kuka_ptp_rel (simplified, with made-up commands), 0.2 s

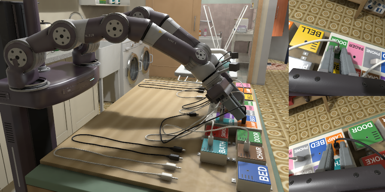R joints -16 65 4 49 -45 26 -120, 756 -61 76, 69 -12 -71, -17 -99 0, 18. L joints -8 62 4 59 -44 16 -126, 757 139 74, 70 10 -71, 14 -99 0, 18. Torso joints 684. Base. Camera 701 -860 390, -30 90 -32, 95 32 0

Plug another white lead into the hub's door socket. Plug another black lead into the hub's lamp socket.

R: PTP_REL {A1 -0.89, A2 -8.33, A3 3.92, A4 6.81, A5 -1.88, A6 -0.57, A7 8.36}
L: PTP_REL {A1 -0.87, A2 -8.86, A3 6.50, A4 4.35, A5 -6.34, A6 -0.25, A7 14.08}
